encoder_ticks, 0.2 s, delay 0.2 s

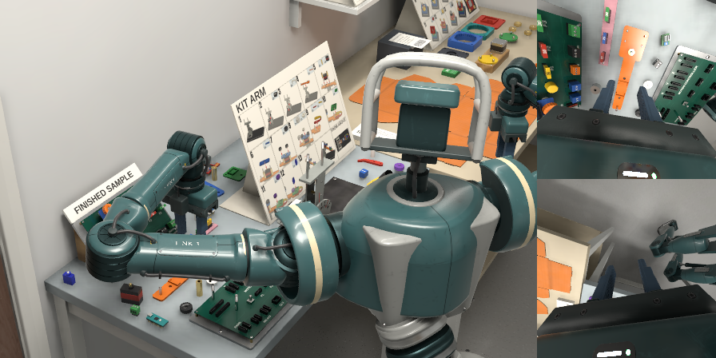R joints 119 92 -88 125 -72 116 -31, 282 -393 959, 1 0 -100, -93 37 -1, 40. L joints 122 77 -109 124 -78 96 -8, 349 325 896, 1 0 -100, -81 -59 -1, 40. Torso joints 252. Base. Camera -1003 693 1935, 78 -31 -54, -37 -93 0
3406,3099,1046,3476,1228,3363,1690,40,3431,2927,809,3458,1161,3138,1962,40,252,0,0,2048

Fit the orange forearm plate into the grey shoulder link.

3125,3138,1320,3471,1229,3354,1757,40,3431,2937,737,3463,1114,3084,1932,40,252,0,0,2048
